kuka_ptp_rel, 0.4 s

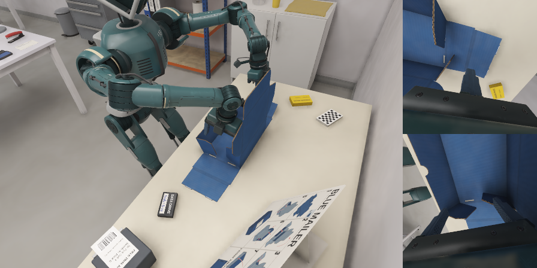R joints 108 24 -118 75 -59 82 -48, 509 -137 95, -19 4 -98, 98 1 -19, 103. L joints 100 36 -98 90 92 -83 54, 531 166 114, 14 0 -99, 1 100 0, 0. Torso joints 361. Base. Camera 822 -689 762, -41 57 -71, 85 53 -6

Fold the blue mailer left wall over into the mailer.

R: PTP_REL {A1 0.53, A2 4.14, A3 0.26, A4 4.21, A5 -2.31, A6 -2.73, A7 -3.10}
R: GRIP(103.3)
L: PTP_REL {A1 -0.04, A2 0.00, A3 -0.01, A4 -0.08, A5 0.01, A6 0.03, A7 -0.08}
L: GRIP(0.2)
